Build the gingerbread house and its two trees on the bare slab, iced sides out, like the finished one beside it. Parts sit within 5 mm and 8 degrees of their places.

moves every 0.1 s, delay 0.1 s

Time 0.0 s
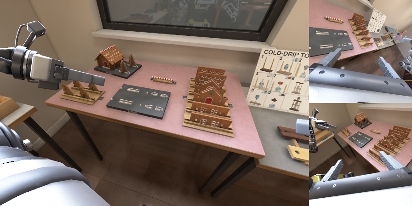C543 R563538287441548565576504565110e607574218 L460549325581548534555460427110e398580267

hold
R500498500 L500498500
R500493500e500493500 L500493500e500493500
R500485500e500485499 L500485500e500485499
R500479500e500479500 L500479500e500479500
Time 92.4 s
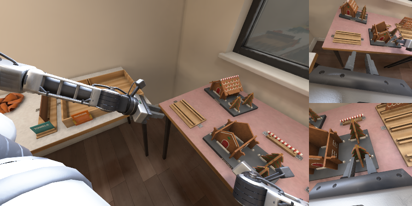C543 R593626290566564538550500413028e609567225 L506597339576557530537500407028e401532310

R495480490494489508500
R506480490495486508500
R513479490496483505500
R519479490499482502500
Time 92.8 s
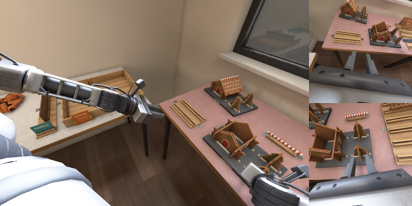C543 R591617285554573543562500422028e616560218 L506597339576557530537500407028e401532310

R521480491501482500500
R523481491503482498500
R524481492504482497500
R524482493505483496500
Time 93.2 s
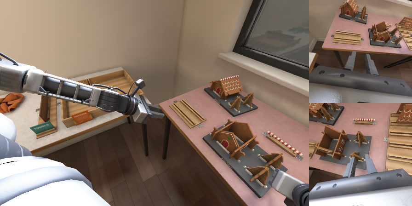C543 R599608281540573556581500441028e622547198 L506597339576557530537500407028e401532310

R523483493506483497500
R522484493508483497500
R522485493509484497500
R519488493508486498500
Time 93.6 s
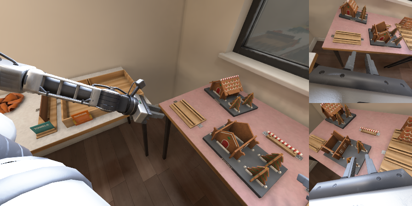C543 R610601278528565571593500464028e619538177 L506597339576557530537500407028e401532310

R515490494507489498500
R508494497504493499500
R502498499
hold
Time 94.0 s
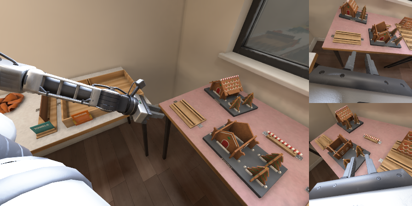C543 R616597276517558580598500479028e615534167 L506597339576557530537500407028e401532310

hold
B501500497
B504500491
B507500481
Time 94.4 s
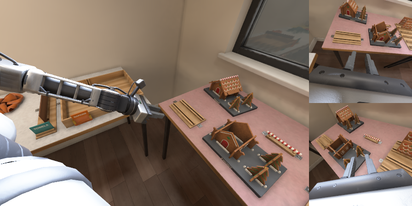C543 R616596276517557580598500480028e616534167 L506597339576557530537500407028e401532310

B511500470
R501500499 L501500500 B515499459
B519499451
B521499443
